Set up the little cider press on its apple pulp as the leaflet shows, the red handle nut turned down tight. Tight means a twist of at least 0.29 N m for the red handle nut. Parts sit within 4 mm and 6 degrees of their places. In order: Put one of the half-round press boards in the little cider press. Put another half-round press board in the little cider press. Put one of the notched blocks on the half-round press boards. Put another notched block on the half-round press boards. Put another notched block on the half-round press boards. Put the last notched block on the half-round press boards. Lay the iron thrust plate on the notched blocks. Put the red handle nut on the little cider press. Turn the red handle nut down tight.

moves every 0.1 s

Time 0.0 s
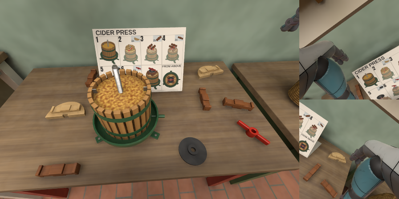C550 R600536327501600500496500600119t521486652i530630654m506630655e660484202 L451515375500600500505500400119t522514652i530370654m506370654e364513295

hold
B497503504
B488509515
B476517530
B466524542
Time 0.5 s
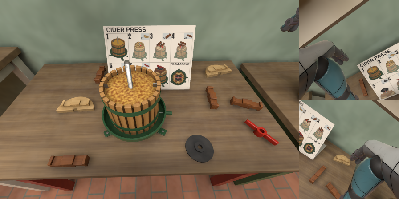C551 R600536327500600500496500600119t521486652i530630654m506630655e658484201 L451516375499600499505499400119t522514652i530370654m506370654e363512293

B460528548
B460528547
B466524541
B475517531
B487509516
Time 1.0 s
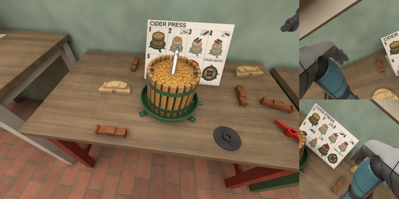C550 R600535327501600500496500600119t521486652i530630654m506630655e661484203 L451515375501600500505500400119t522514652i530370654m506370654e365513295

hold
hold
hold
hold
hold
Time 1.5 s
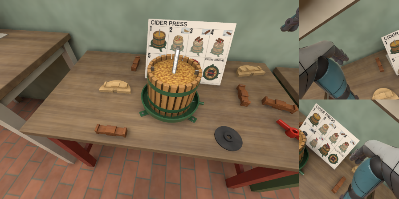C550 R600536327501600500496500600119t521486652i530630654m506630655e660484202 L451515375500600500505500400119t522514652i530370654m506370654e364513294

hold
hold
hold
hold
Li498500500m500512500
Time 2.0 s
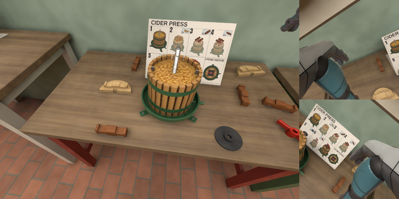C550 R600536327501600500496500600119t521486652i530630654m506630655e660484202 L451515375500600500505500400119t522514652i530370654m506370654e364513294

Li495500500m500542491
Li493500499m501566464
Li494500499m502557446
Lm501529457
Lm501507481
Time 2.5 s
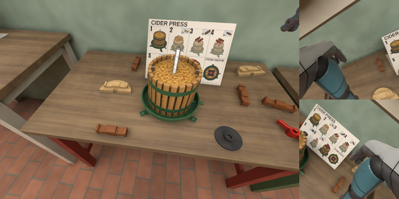C550 R600536327501600500496500600119t521486652i530630654m506630655e660484202 L451515375500600500505500400085t522514652i522371653m508445601e364513295

Lm501503491
Lm500500493
Lm500500495
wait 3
Ri499500500m500494500
Ri496500500m500465495
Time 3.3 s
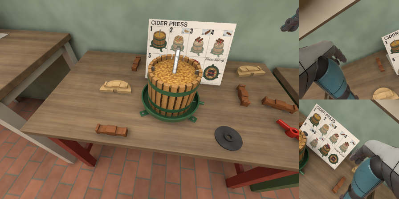C550 R600536327501600500496500600119t521486652i530630654m506629654e660484202 L451515375500600500505500400085t522514652i522371653m508445593e364513295

Ri494500499m501435470
Ri493500499m502439449
Rm503466449
Rm502489470
hold
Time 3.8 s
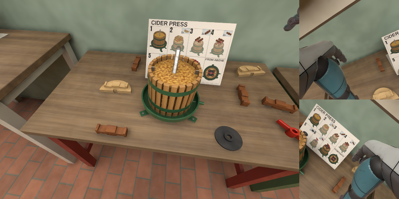C550 R600536327501600500496500600086t521486652i522629653m508555597e660484202 L451515375500600500505500400085t522514652i522371653m508445593e364513295

Rm500499496
hold
hold
hold
R504504507500505500500t500503501i500490502 L501504500500506500500t500497501i500510502
R509508514500510500500t500506501i500487502 L501508500500512500500t500494501i500513502
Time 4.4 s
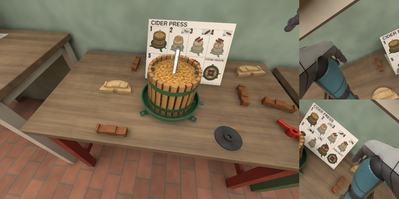C550 R601537329501600500501500600081t522488652i521623654m508554593e659484203 L451516375500600500499500400081t522512652i522377654m508446593e364513295

R514512522500515500500t500509501i500486501 L501514501500519500500t500491501i500514501
R516515527500518500500t500510500i500489500 L502518501500525500500t500490500i500511500
R519519532500520500500t500510500i500490500 L504523501500528499500t500490500i500510500
R521521534501521499500t500510500i500490497 L504528501500529499500t500490500i500510497e489524492
R523522536501520499500t500510500i501490491 L504534501500529499500t500490500i501511491e491524493
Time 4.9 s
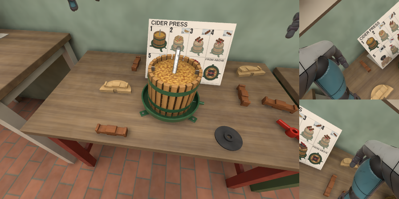C550 R610544342500600499530501595057t522502653i522605654m508554593e655474215 L452525375499600500460500408057t522498653i522395654m508446593e359523292

R523523536501519499500t500510499i502490486 L504538501500529499500t500490500i502510486
R523524537501518500500t500510495i501496492 L505543501500529499500t500490495i501504492
R523525536501517500500t501511488i501496492 L505548502500529499500t501489487i501503492
R523525536501516499500t502511482i501497494 L505551502500529499500t502490483i501503494
R523525536501516499500t501511495i501493496m500500499 L505554501499529499500t501491494i501504496m500500499e503530502
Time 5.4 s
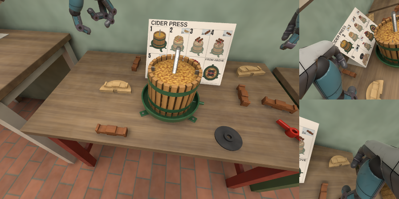C550 R623558362500600499560500580031t524523638i524593637m508554593e649469236 L455551375500600501416501445032t524478639i524407637m508446593e358539291

R523526536501516499500t499497503i500500499m500500501 L504558501499529499500t499491502i501510496m500500496e505530503
R523527535501515499500t500499497m500500501 L504560502500528499500t500500498i500499500m501500500e508530505
R522527535501515499500t500504496i500497499m500500499 L504561502500527499500t501498493i500501499m501500500
R522528534501515499500t501513495i502489497m500499496 L503560502500525500500t501503493i499495501m500500502
R522529533501516500500t501499497i500501500m501500500 L503561501500524500500
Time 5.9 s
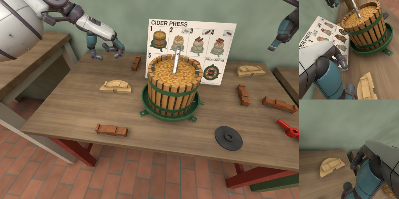C550 R635571380501600499580500560019t524530637i525585635m508554591e641470259 L457582376501600500400501491027t524475634i525409636m509446592e362555293

R522530533501516500500t500495497m500500502 L502560501500521500500e514525507
R521531532501516499500i499507501 L502559501499515500500i500499500e511522504
R520532531501516499500 L501555501500509501500e508521500
R519533529501517499500e489531540 L501547500e505519498
R519534528501518499500e490536538 L500533500
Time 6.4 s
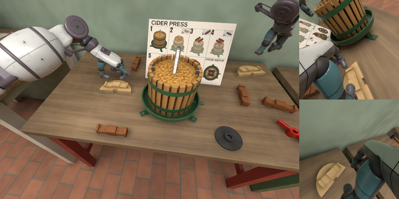C550 R646587396500600499594500534030t523523634i524593636m508554593e634480281 L458610376501600500401501511029t524476634i524407636m508446593e368567294

R518538525501517499500e487536537 L500517500500500500500
R515539523501515499500e489539533
R513539519501513499500e490539529
R512537515501511499500
R507531510501506499500
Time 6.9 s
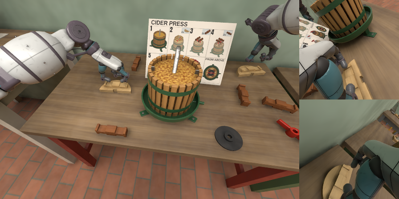C550 R653607406501600500599499511030t524523634i524593636m508554593e628499298 L458612376501600500401501511029t524476634i524407636m508446593e368569294

R503524505e498520510
R501514501e504513501
Re502505501 L500500499
hold
hold
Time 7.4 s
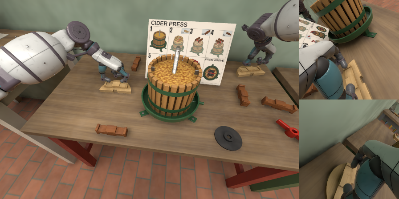C550 R653612407501600500599498511030t524523634i524593636m508554593e627505301 L458612376501600500401501511029t524476634i524407636m508446593e368569294

hold
R501500500
hold
R501500500
hold
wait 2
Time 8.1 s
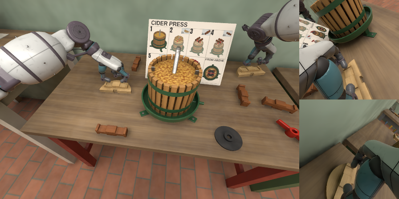C550 R654612407501600500599498511030t524523634i524593636m508554593e627505301 L458612376501600500401501511029t524476634i524407636m508446593e368569294

R499502501
R498504501
R497505501
R497505501
R497505500
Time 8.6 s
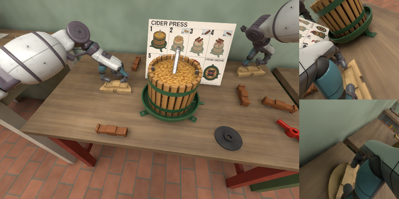C550 R653614407501600500599498511030t524523634i524593636m508554593e627506302 L458612376501600500401501511029t524476634i524407636m508446593e368569294

R498505500
R499506500
R499506500
R499505500
R500504500
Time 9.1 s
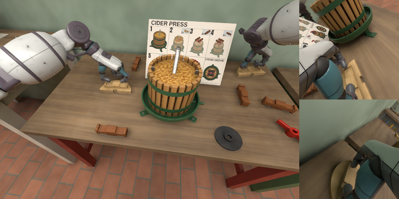C550 R652617407501600500599499511030t524523634i524593636m508554593e626507303 L458612376501600500401501511029t524476634i524407636m508446593e368569294

R500505500
R500505500
R500505500
R500505500
R500500500t501500500
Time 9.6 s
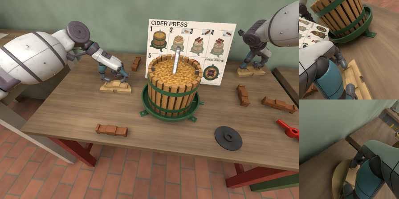C550 R652619408501600501599499511030t523523634i524593636m508554593e626508303 L458612376501600500401501511029t524476634i524407636m508446593e368569294

hold
hold
hold
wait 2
R500501500t500502499i500498499
Rt500505499i501495499
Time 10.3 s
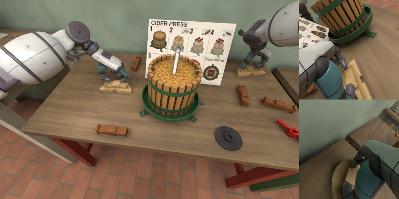C550 R652619407501600500599499511028t524524634i524592635m508554593e626508303 L458612376501600500401501511029t524476634i524407636m508446593e368569294

R500501500
Ri501495500
Rt500504500i500495500
Ri500495500
Rt500503500i500501500
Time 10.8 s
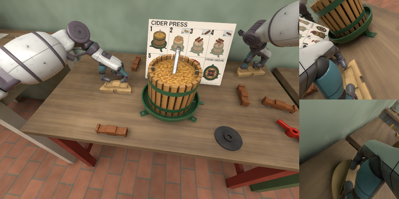C550 R652619407501600500599499511020t524530634i525586635m508554593e626508303 L458612376501600500401501511029t524476634i524407636m508446593e368569294

Rt500498500i500499500
Rt500502499i500496499m500500498
Rm500500497
Rm500500496
Rt501504499i501495499m500500497
R500500500t500505498i501494498m500500497
R500499500i501493498m500500497
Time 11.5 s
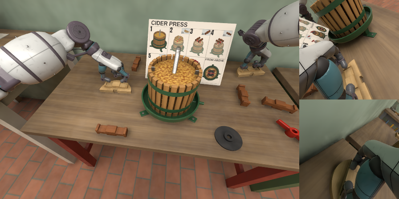C550 R652619407501600500599499511019t524530634i526585635m508554588e626508303 L458612376501600500401501511029t524476634i524407636m508446593e368569294

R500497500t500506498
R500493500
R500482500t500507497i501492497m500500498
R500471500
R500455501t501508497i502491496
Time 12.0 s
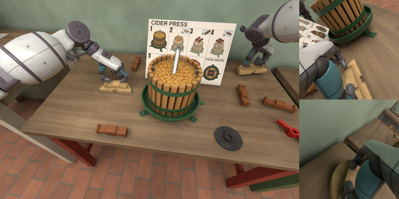C550 R652612407502600500599498511019t524530634i525584636m508554585e627505301 L458612376501600500401501511029t524476634i524407636m508446593e368569293

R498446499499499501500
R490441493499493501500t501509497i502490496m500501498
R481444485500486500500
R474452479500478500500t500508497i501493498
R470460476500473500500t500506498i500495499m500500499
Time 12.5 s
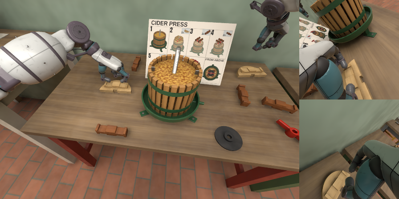C550 R645584402502600501596498529005t525539631i527574632m508555583e634489287 L458612376501600500401501511029t524476634i524407636m508446593e368569294

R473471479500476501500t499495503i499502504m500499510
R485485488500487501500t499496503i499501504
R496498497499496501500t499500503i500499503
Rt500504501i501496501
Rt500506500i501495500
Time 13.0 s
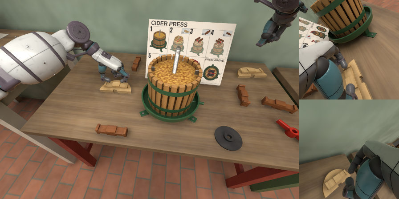C550 R638577397501600501587499549003t524540633i527572636m508554593e640484276 L458612376501600500401501511029t524476634i524407636m508446593e368569293

Rt500506500i500495500
Ri500495500
Rt500501500i500502500
R501500501500501500500t500496500i499508500
R502498501500503500500t500492500i499512500
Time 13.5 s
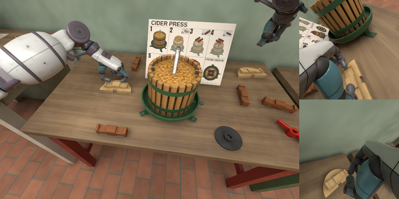C550 R638577397501600501587499549000t524544633i527571636m508554593e640485277 L458612376501600500401501511029t524476634i524407636m508446593e368569294

R504500502500506500500t500490500i498512500
R507504503500508500500t500489500i499511500
R510513505500510500500t500489500i499511500
R513521506500513499500t500489502i499510500
R514527506500514499500t500492501i499507500
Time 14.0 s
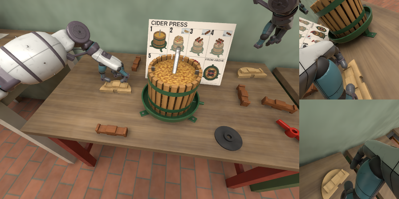C550 R642581399501600501594499534024t524528634i525589636m508554593e636486282 L458612376501600500401501511029t524476634i524407636m508446593e368569294

R513531507500513499500
R513534506500512500500
R513536506500511500500
R512536505500511499500
R510536504500511499500
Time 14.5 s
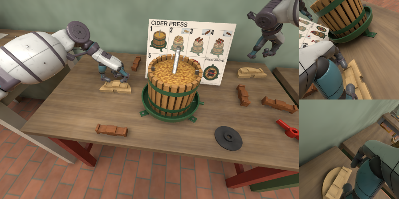C550 R649599402501600500599499513030t524523634i525593636m508554593e631496294 L458612376501600500401501511029t524476634i524407636m508446593e368569294

R507533503500509499500
R506529502500506499500
R504524501500504500500
R502520501
R501513501501501500500
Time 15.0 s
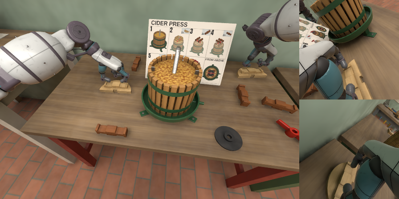C550 R652613403501600500600499502030t524523634i525593636m508554593e628505300 L458612376501600500401501511029t524476634i524407636m508446593e368569294

hold
R500500500
hold
hold
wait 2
R499500500
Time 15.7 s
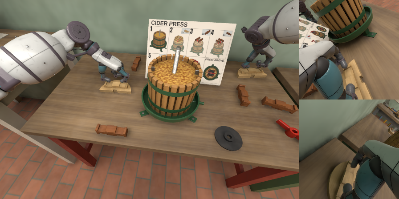C550 R652615403501600500600499502030t524523634i525593636m508554593e628505301 L458612376501600500401501511029t524476634i524407636m508446593e368569294

hold
hold
hold
R500503501
R501506501499500500500
R501508501
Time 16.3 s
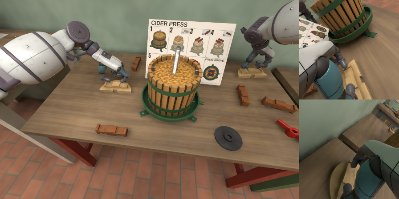C550 R652616403501600500600499502030t524523634i525593636m508554593e627506301 L458612376501600500401501511029t524476634i524407636m508446593e368569294

R500507500
R500506500
R500505500
hold
hold
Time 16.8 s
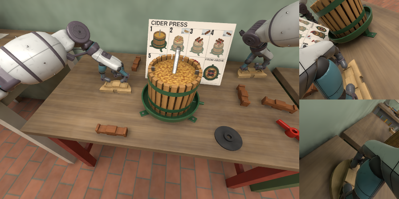C550 R652618403501600500600499502030t524523634i525593636m508554593e627508302 L458612376501600500401501511029t524476634i524407636m508446593e368569294

R500501499
hold
Rt500502499i500499499
R500501500t500505499i500495500
hold
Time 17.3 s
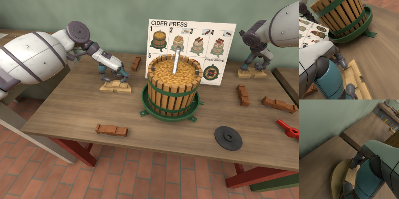C550 R652619403501600500600499502027t524525634i525591635m508554593e627508302 L458612376501600500401501511029t524476634i524407636m508446593e368569294

Rt500504500i501495500
Rt500504500i501495500
R500501500i501495500
Rt500503500i500499500
Rt500500499i500498499
Rt500501499i500496499m500500498
Rt500502499m500500497
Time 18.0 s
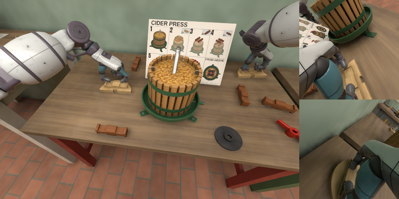C550 R652619403501600500600499502019t524530633i525585635m508554592e627508302 L458612376501600500401501511029t524476634i524407636m508446593e368569294

Rm500500497
Rt500503499i501495499m500500497
Rt500504498i501494498m500500497
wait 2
Rt500506498i501493497m500500498
hold
Rt500507498i501492497m500500498
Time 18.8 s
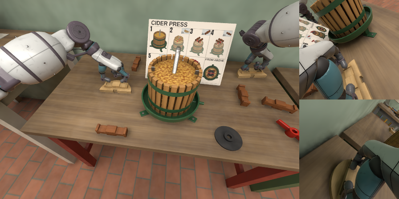C550 R652619403501600500600499502019t524530634i525585635m509554585e627508302 L458612376501600500401501511029t524476634i524407636m508446593e368569294

hold
R500500500t501508497i502490496m500500498
R500499500
R500496500
R500492501t501510497i502489496m500501498
R500483501
R499472500t501512496i502487496
